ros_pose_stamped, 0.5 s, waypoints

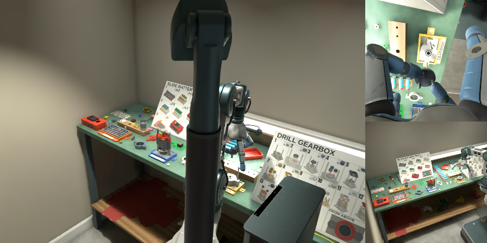R 223 -484 149, 1 0 -100, 60 80 1, 29, tips 0 -23 127, 103 0 153, 0 24 127, -103 0 153. Base. Camera -285 495 791, 57 -71 -41, -78 -63 1
pose: {position: {x: 0.2233, y: -0.4839, z: 0.1489}, orientation: {x: 0.319, y: 0.948, z: 0.002, w: 0.003}}
gripper: {position: 0.0286}
thumb: {thumb_x: 0.0000, thumb_y: -0.0235, thumb_z: 0.1270}
index: {index_x: 0.1032, index_y: 0.0000, index_z: 0.1528}
middle: {middle_x: 0.0000, middle_y: 0.0241, middle_z: 0.1268}
ring: {ring_x: -0.1026, ring_y: 0.0000, ring_z: 0.1528}
base: {forward: 0.0000, left: 0.0000, turn_left: 0.000}

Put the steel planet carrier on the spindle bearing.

pose: {position: {x: 0.2180, y: -0.4735, z: 0.1413}, orientation: {x: 0.259, y: 0.966, z: 0.002, w: 0.003}}
gripper: {position: 0.0136}
thumb: {thumb_x: 0.0000, thumb_y: -0.0227, thumb_z: 0.1259}
index: {index_x: 0.1038, index_y: 0.0000, index_z: 0.1524}
middle: {middle_x: 0.0000, middle_y: 0.0221, middle_z: 0.1250}
ring: {ring_x: -0.1028, ring_y: 0.0000, ring_z: 0.1528}
